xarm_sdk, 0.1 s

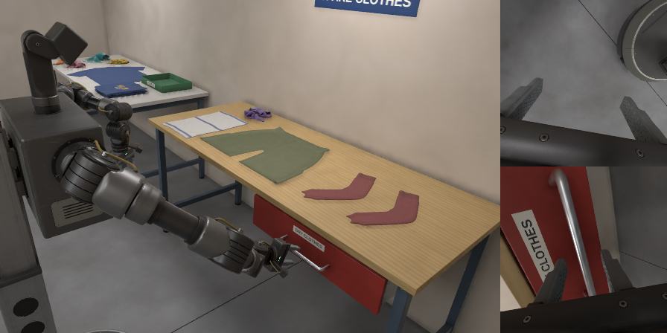R 716 -306 62, 90 0 -43, -43 -1 -90, 48. L 357 402 188, 0 0 -100, -84 -55 0, 110. Base. Camera -121 -1073 968, 56 70 -44, 79 -61 4
right.set_servo_cartesian([715.8, -305.6, 61.9, -115.5, -0.2, -89.6])
right.set_gripper_position(371)
left.set_servo_cartesian([357.3, 402.3, 187.8, -179.8, 0.0, -56.9])
left.set_gripper_position(850)
base.move(0.0, 0.0, 0.0)

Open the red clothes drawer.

right.set_servo_cartesian([737.7, -305.4, 53.0, -116.1, -0.2, -89.7])
right.set_gripper_position(341)
left.set_servo_cartesian([356.8, 402.0, 188.1, -179.7, -0.1, -57.0])
base.move(-0.2, 0.0, 0.0)
